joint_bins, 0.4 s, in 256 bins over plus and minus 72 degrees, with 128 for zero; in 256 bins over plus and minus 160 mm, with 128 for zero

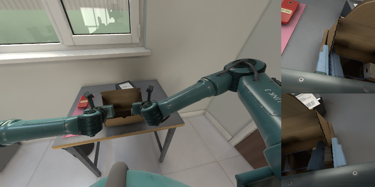R joints 96 31 -116 126 -156 82 112, 492 -90 814, 83 1 -55, 0 -100 -2, 16. L joints 75 37 -93 126 -164 89 94, 495 102 816, 84 1 -54, 2 -100 2, 2. Torso joints 244. Base. Camera 114 -16 1184, 77 -14 -62, -18 -98 0

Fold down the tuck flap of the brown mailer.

143 149 132 143 148 113 104 31 128 128 128 128 128 128 128 0 128 128 128 128
